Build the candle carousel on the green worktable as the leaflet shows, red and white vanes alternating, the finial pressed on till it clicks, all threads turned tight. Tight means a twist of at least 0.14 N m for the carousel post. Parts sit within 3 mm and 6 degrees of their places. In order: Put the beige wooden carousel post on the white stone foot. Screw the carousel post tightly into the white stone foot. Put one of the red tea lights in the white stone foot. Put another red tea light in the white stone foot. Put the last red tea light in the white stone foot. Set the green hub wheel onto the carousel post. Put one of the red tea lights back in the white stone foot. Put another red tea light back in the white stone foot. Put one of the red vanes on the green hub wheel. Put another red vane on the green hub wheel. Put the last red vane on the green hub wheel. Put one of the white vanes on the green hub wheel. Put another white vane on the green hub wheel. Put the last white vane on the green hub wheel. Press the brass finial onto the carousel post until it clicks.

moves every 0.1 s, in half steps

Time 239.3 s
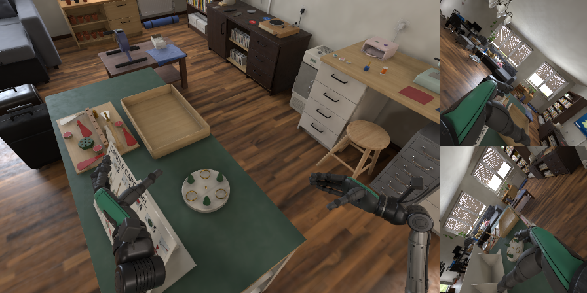C547 R576640339401510494497524597096t515488623i521606624m504606625r487607622l472604602e625688254 L455605330518509598598511481096t515512623i521394624m504394625r487393622l472396602e447675237

hold
R498498500
R494494501503498497500
R486488503506496492500
R474482504509494487500e519484526
R466476506513492485500e527476535
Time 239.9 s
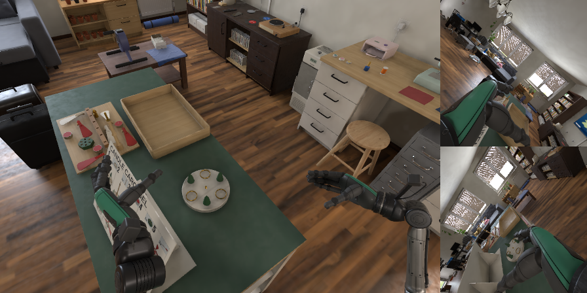C547 R572638339402515492495520598096t515488623i521606624m504606625r487607622l472604602e627686258 L455605330518509598598511481096t515512623i521394624m504394625r487393622l472396602e447675237

R460472506518490479500e531468544
R456472506521488474500e537458549
R452472505522488470500e542448554
R454476507524490465500e544436553
R461482507525492461500e547426550
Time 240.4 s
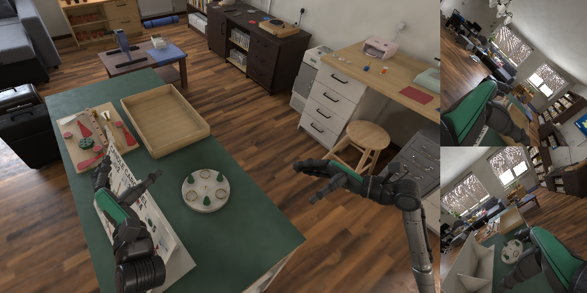C547 R561632341410542487487503599096t515488623i521606624m504606625r487607622l472604602e638673272 L455605330518509598598511481096t515512623i521394624m504394625r487393622l472396602e447675237

R469486509527494458500e550416544
R481494515528496456500e550408535
R497500521528500454500e551402523
R517504527527504452500e548396511
R539504532526508453500e548392495
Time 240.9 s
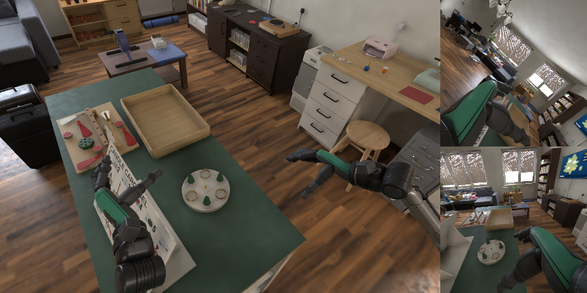C547 R559633346437577500482485597096t515488623i521606624m504606625r487607622l472604602e651647280 L455605330518509598598511481096t515512623i521394624m504394625r487393622l472396602e447675237

R558502535524512455500e543394481
R577500537522516456500e540402468
R593498537521520458500e536406454
R607492534518522463500e530414445
R613488526516524465500e526426438
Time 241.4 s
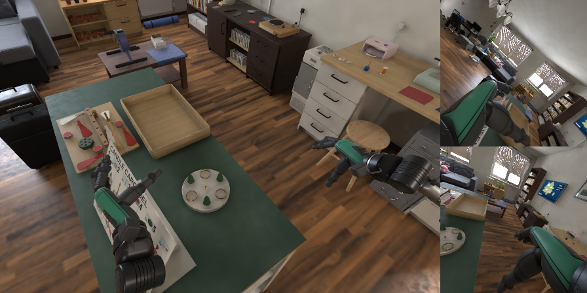C547 R582633357474594524488472595096t515488623i521606624m504606625r487607622l472604602e661621270 L455605330518509598598511481096t515512623i521394624m504394625r487393622l472396602e447675237

R615486517513524470500e518440438
R615482509510522475500e514452437
R608486503507522478500e510460440
R596484497508520482500e506470447
R579488495505516486500e506484455
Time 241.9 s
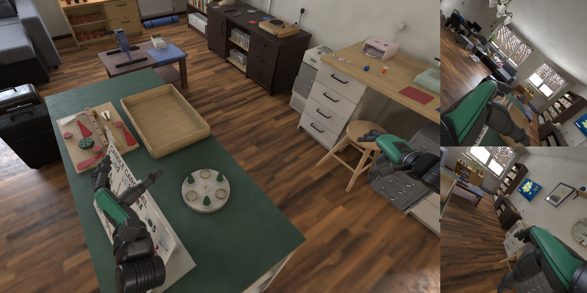C547 R613629360502593535501464593096t515488623i521606624m504606625r487607622l472604602e664608254 L455605330518509598598511481096t515512623i521394624m504394625r487393622l472396602e447675237

R563490495504512491500e502488467
R542494496502510493500
R522496497
R508498498
hold
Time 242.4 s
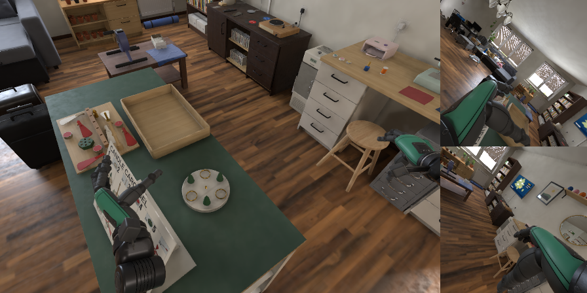C547 R624627359509592537505462593096t515488623i521606624m504606625r487607622l472604602e665605248 L455605330518509598598511481096t515512623i521394624m504394625r487393622l472396602e447675237

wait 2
B499499502
B498497505
B496495507
B495494510
B493493513
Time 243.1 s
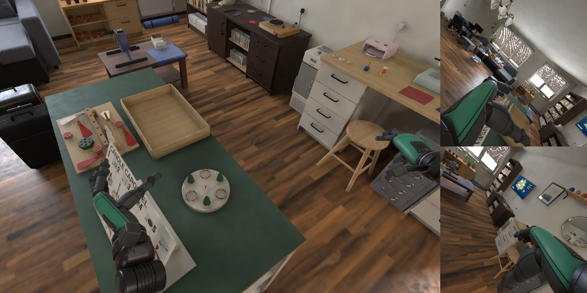C547 R623627360508592537503462593096t515488623i521606624m504606625r487607622l472604602e666605250 L455605327516509598598511483096t515512623i521394624m504394625r487393622l472396602e449675234

B492491516
B491488519
B489487522
B487485525
B487484527
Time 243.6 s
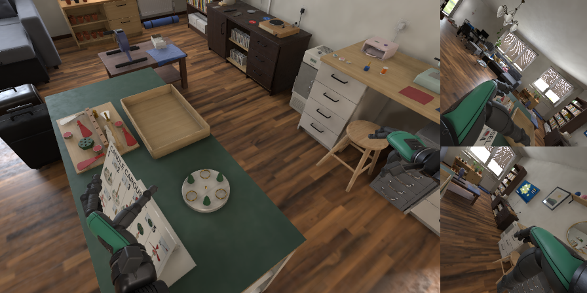C547 R619628362505592538496463593096t515488623i521606624m504606625r487607622l472604602e671605256 L454605317509509599599511490096t515512623i521394624m504394625r487393622l472396602e455675224

B486482530
B484480532
B482479535
B482478538
B481476540
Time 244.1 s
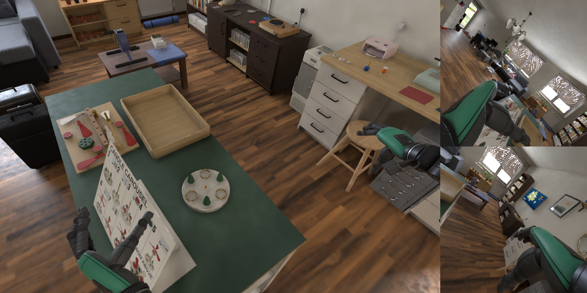C547 R613627366501592538484462591096t515488623i521606624m504606625r487607622l472604602e677605267 L455605299496509600599511503096t515512623i521394624m504394625r487393622l472396602e468675207

B479474542
B478473545
B477471547
L502498500 B476470549
B475469551
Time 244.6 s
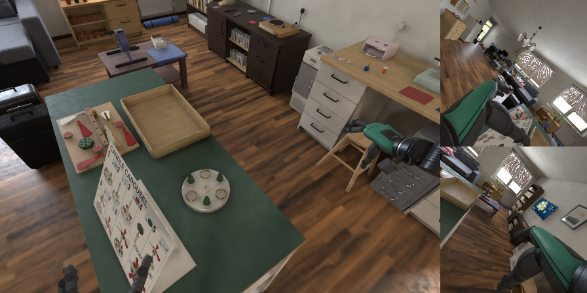C547 R603627369494592538469462587096t515488623i521606624m504606625r487607622l472604602e684605283 L459605276479509597597511520096t515512623i521394624m504394625r487393622l472396602e488675188

B475467553
R500500500 B474466555
B473465557
B472464559
B471463561
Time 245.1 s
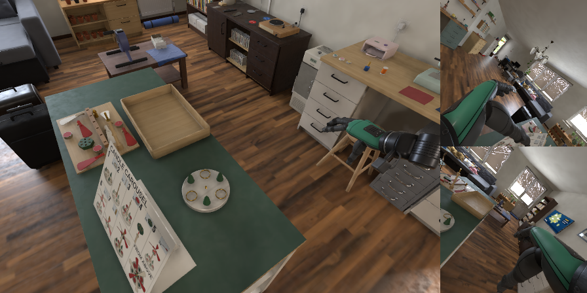C547 R591627371486592536451462579096t515488623i521606624m504606625r487607622l472604602e689605304 L470605250459509591591511540096t515512623i521394624m504394625r487393622l472396602e517675170

B470462562
B470461563
B469460565
B469459566
B468458567
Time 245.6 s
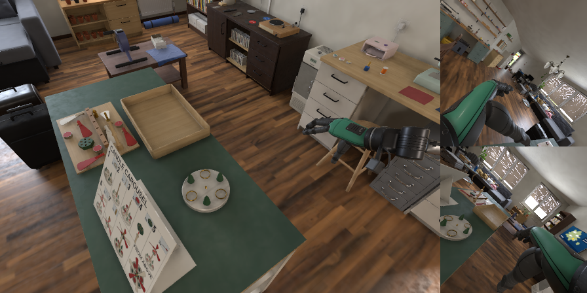C547 R578627370478592531433462565096t515488623i521606624m504606625r487607622l472604602e688605328 L489605223438509578578511561096t515512623i521394624m504394625r487393622l472396602e554675157

B468458568
B468457570
B467457570
B466456571
B467456571
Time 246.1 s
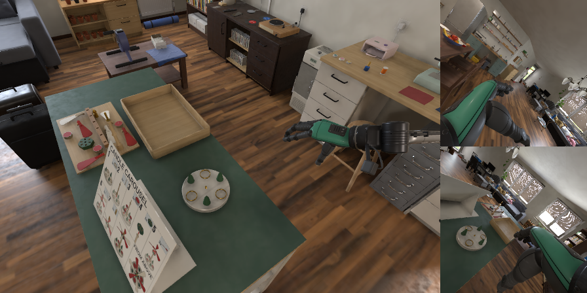C547 R563627365471592524419462545096t515488623i521606624m504606625r487607622l472604602e681605354 L517605200420509559560511580096t515512623i521394624m504394625r487393622l472396602e597675153

B467456572
B466456572
B466455572
B466455572
B466455573
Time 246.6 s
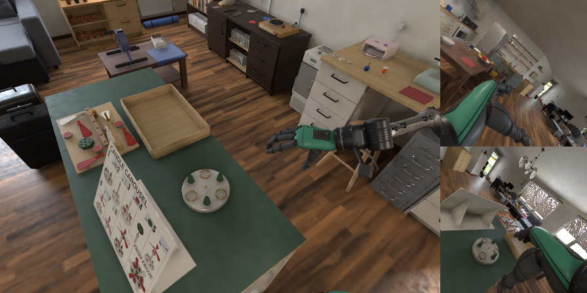C547 R551627356465592515410462521096t515488623i521606624m504606625r487607622l472604602e667605378 L551605185407509535536511593096t515512623i521394624m504394625r487393622l472396602e640675161

B466455573
B466455572
B466455572
B466456571
B467457571
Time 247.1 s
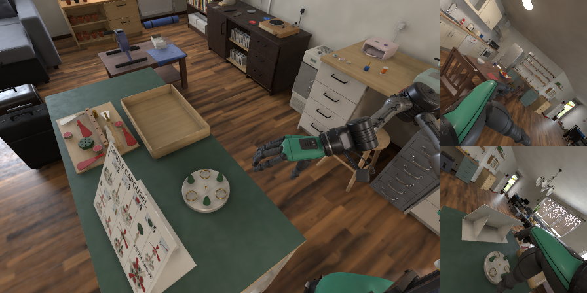C547 R541627344462592505407462496096t515488623i521606624m504606625r487607622l472604602e647605397 L587605179401509508509511599096t515512623i521394624m504394625r487393622l472396602e680675181

B467457570
B467457569
B468457568
B468458568
B469459567
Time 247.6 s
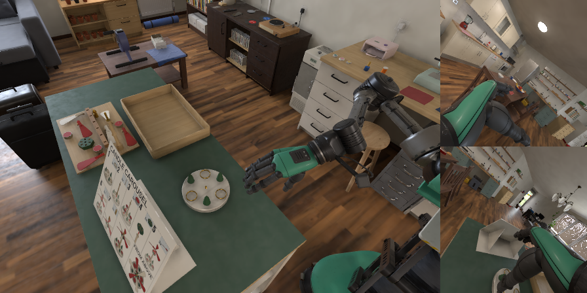C547 R534627331462592495412462472096t515488623i521606624m504606625r487607622l472604602e623605409 L622605184402509482483511598096t515512623i521394624m504394625r487393622l472396602e711675210

B469460565
B470461563
B470462562
B471463561
B472464559
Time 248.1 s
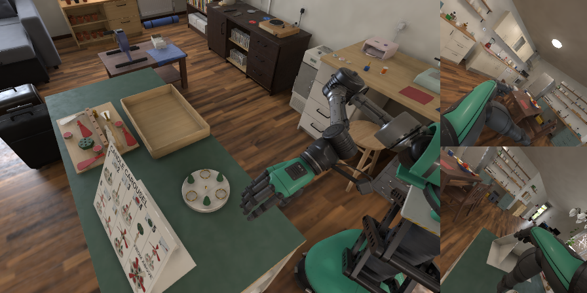C547 R532627317464592486421462451096t515488623i521606624m504606625r487607622l472604602e599605414 L653605196409509459460511591096t515512623i521394624m504394625r487393622l472396602e733675242

B473464557
B473466556
B474467554
B475468552
B476470550
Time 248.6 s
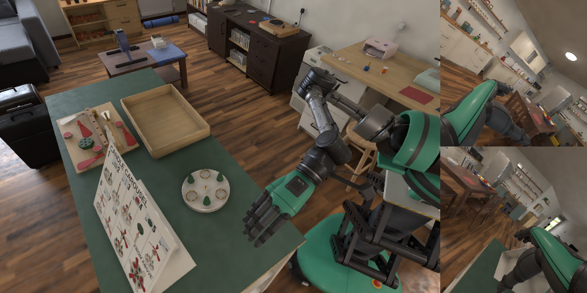C547 R533627305468592479433462436096t515488623i521606624m504606625r487607622l472604602e578605414 L676605212420509441442511580096t515512623i521394624m504394625r487393622l472396602e744675274

B477472547
B478472545
B480473543
B481475541
B481477538
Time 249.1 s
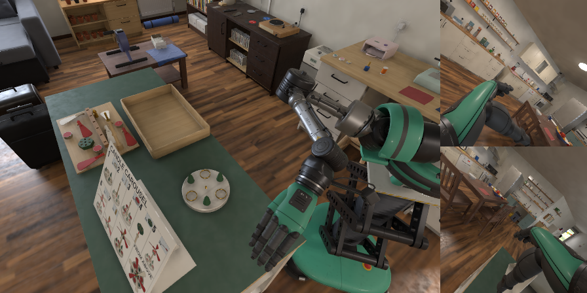C547 R535627296472592474445462425096t515488623i521606624m504606625r487607622l472604602e561605411 L692605228431509428429511569096t515512623i521394624m504394625r487393622l472396602e749675301

B482479535
B484481533
B485482531
B486483528
B488485525
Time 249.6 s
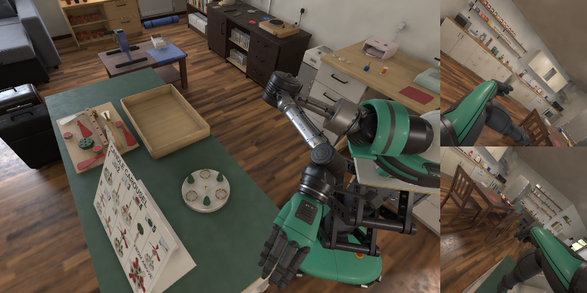C547 R538627289476592471455462419096t515488623i521606624m504606625r487607622l472604602e550605407 L702605241440509420421511560096t515512623i521394624m504394625r487393622l472396602e750675321

B489487522
B490488519
B492490517
B493492514
B494493511
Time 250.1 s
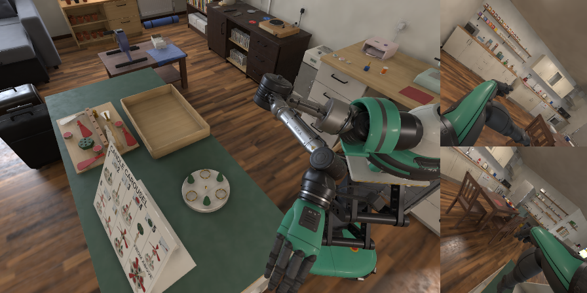C547 R539627286478592469460462416096t515488623i521606624m504606625r487607622l472604602e543605404 L707605249446509416417511554096t515512623i521394624m504394625r487393622l472396602e749675332

B496495508
B498497505
hold
hold
hold
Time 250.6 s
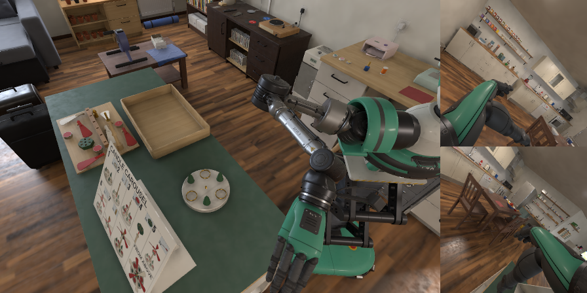C547 R540627285478592469462462416096t515488623i521606624m504606625r487607622l472604602e542605403 L708605251448509415416511553096t515512623i521394624m504394625r487393622l472396602e748675335

hold
hold
hold
B498498500
B495495500
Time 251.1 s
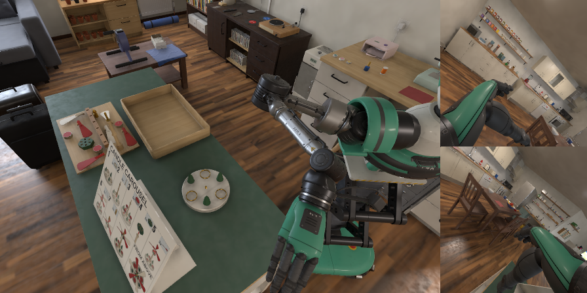C547 R540627285478592469462463416096t515488623i521606624m504606625r487607622l472604602e541605403 L707605251448509415416511553096t515512623i521394624m504394625r487393622l472396602e748675335

B492493500
B490490500
B487487500
B484485500
B481483500
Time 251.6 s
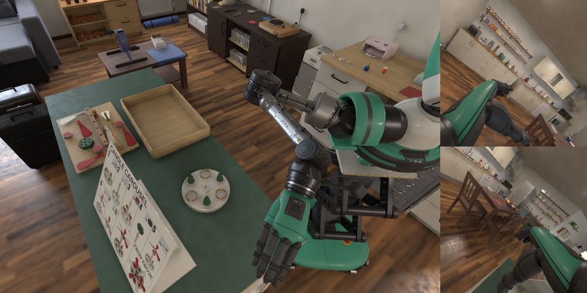C547 R533628292478592469462463416096t515488623i521606624m504606625r487607622l472604602e536605410 L701605259448509415416511553096t515512623i521394624m504394625r487393622l472396602e742675341

B479480501
B477478501
B474476500
B472473500
B470471500
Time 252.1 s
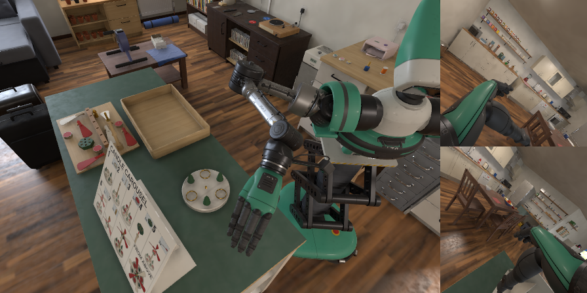C547 R521627307478592469462462415096t515488623i521606624m504606625r487607622l472604602e524605424 L689605274448509415416511553096t515512623i521394624m504394625r487393622l472396602e731675355

B468470500
B467468500
B465467501
B463466501
B462464500
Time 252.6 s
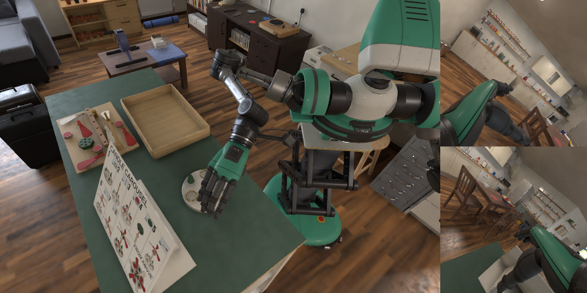C547 R504627327478592469462462415096t515488623i521606624m504606625r487607622l472604602e507605443 L672605294448509415416511553096t515512623i521394624m504394625r487393622l472396602e714675375

B462463500
B461463500
B460462500
B459461501
B459461501
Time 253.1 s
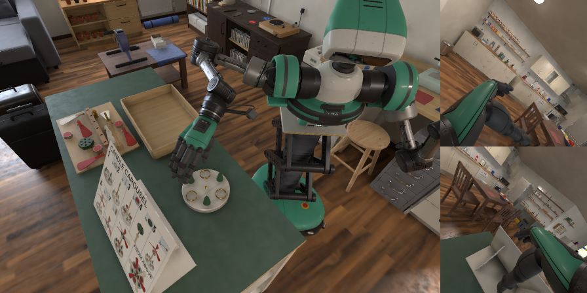C547 R485627349478592469462462415096t515488623i521606624m504606625r487607622l472604602e488605466 L653605317448509415416511553096t515512623i521394624m504394625r487393622l472396602e695675398

B460462500
B460462500
B460462500
B460462500
B461463501
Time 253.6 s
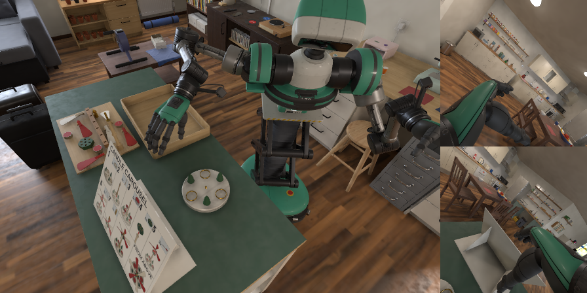C547 R465627373478592469462462415096t515488623i521606624m504606625r487607622l472604602e468605489 L633605340448509415416511553096t515512623i521394624m504394625r487393622l472396602e675675421

B462464501
B464465500
B465467500
B466468500
B468469500
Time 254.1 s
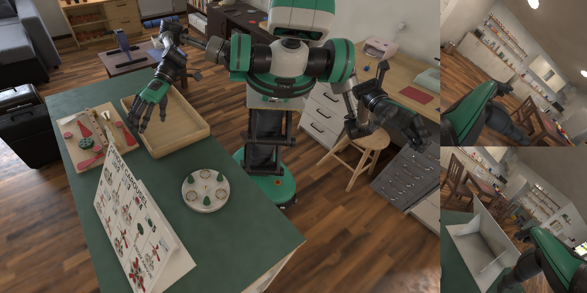C547 R448627393478592469462462415096t515488623i521606624m504606625r487607622l472604602e450605509 L616605360448509415416511553096t515512623i521394624m504394625r487393622l472396602e657675442

B470471500
B472474500
B474476501
B476477501
B479479500
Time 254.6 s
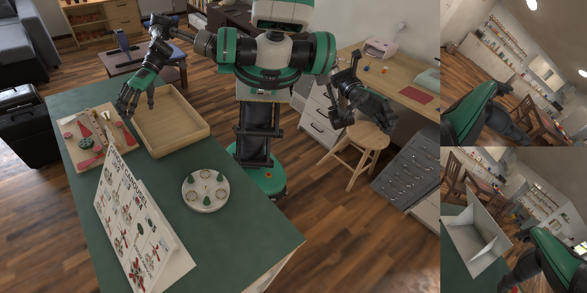C547 R435627408478592468462462415096t515488623i521606624m504606625r487607622l472604602e437605525 L603605375448509415415511552096t515512623i521394624m504394625r487393622l472396602e644675458

B481482500
B484485500
B487487500
B489490500
B491493500
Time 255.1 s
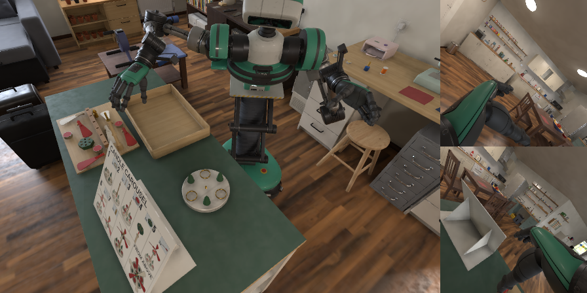C547 R428628416479592469462462415096t515488623i521606624m504606625r487607622l472604602e429605533 L596605383448509415415511552096t515512623i521394624m504394625r487393622l472396602e637675466

B495495500
hold
hold
hold
hold
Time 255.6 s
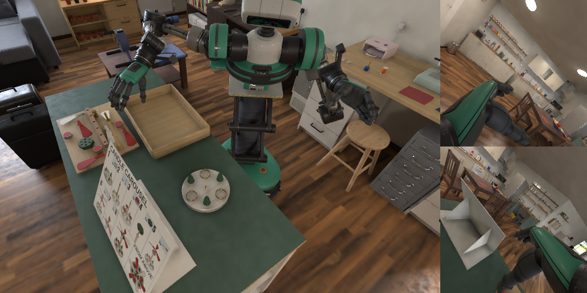C547 R427627416478592469462463415096t515488623i521606624m504606625r487607622l472604602e428605535 L596605384448509415415511552096t515512623i521394624m504394625r487393622l472396602e635675468

hold
hold
hold
hold
R500502500 L500504500e485510499
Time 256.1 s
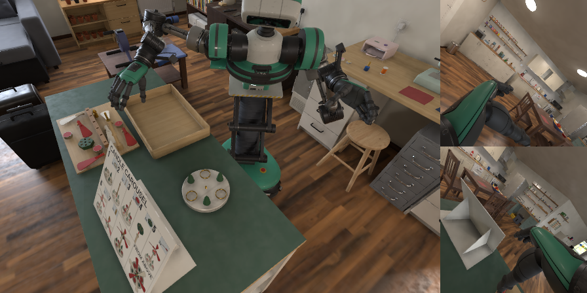C547 R427627416478592469462462415096t515488623i521606624m504606625r487607622l472604602e428605535 L595605384448509415415511552096t515512623i521394624m504394625r487393622l472396602e635675468

R500516498e504506499 L500516498e446542497
R500536498502500500500e508516500 L499536496502500500500e412572495
R499550496e511524502 L499552494e401582497
R499554496e511526503 L499556496e402578503
R500546500e511528503 L502548500e419566499
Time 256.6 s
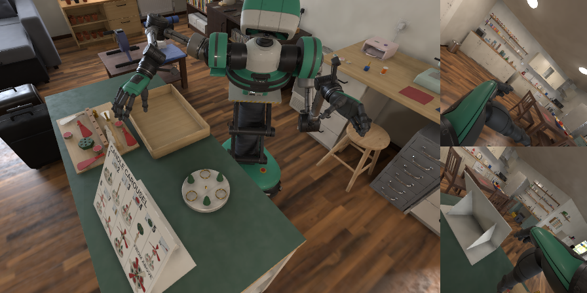C547 R427640415479593470462464415096t515488623i521606624m504606625r487607622l472604602e430610535 L595617383448510415416510553096t515512623i521394624m504394625r487393622l472396602e614692468

R500538502e511530503 L502540501e426556493
R501532504e514530505 L501532504e423548488
R501522504e514532507 L499522504e422536476
R499506504498500500500e510520508 L499504504498500500500e431516480
L501494504e459500493
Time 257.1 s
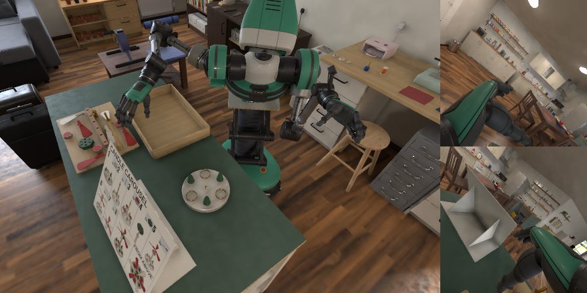C547 R427645416478592469463462415096t515488623i521606624m504606625r487607622l472604602e433618536 L595623384448509415416511553096t515512623i521394624m504394625r487393622l472396602e595703464

hold
hold
hold
hold
Rr500499500
